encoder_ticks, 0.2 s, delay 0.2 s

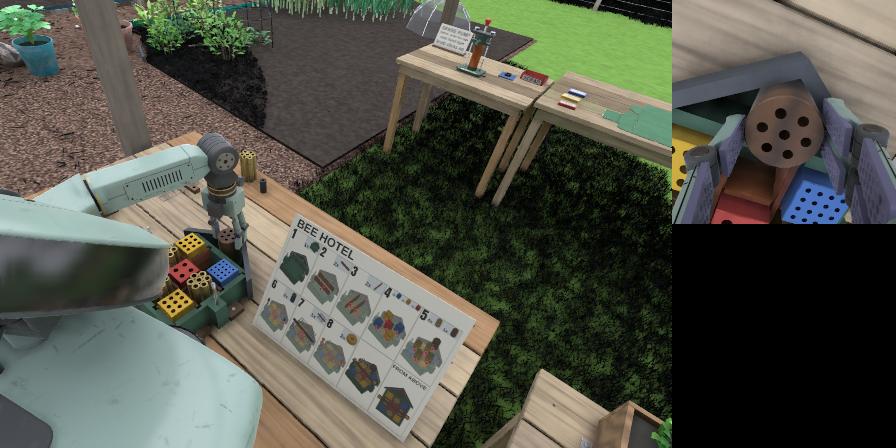R joints -83 106 82 108 72 92 -33, 640 204 112, 0 0 -100, 11 -99 0, 57. Torso joints 608. Base. Camera 96 -261 821, 69 23 -68, 40 -91 10
1108,3259,2982,3276,2864,3098,1672,57,608,0,0,2048

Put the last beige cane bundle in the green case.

1108,3259,2982,3277,2864,3098,1672,76,608,0,0,2048
